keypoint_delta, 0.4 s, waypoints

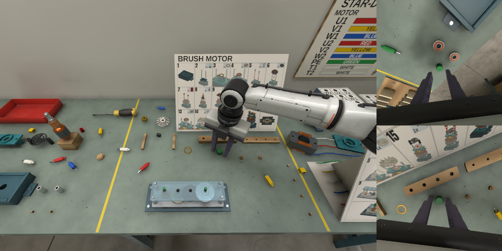R 118 512 336, 0 100 0, 87 0 -50, 38. L -761 474 145, -26 93 -27, 71 0 -70, 38. Base. Head 0 48. Camera 531, 0 74 67, 100 0 0

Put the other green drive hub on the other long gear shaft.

R501500500532500481467500519 L500500500
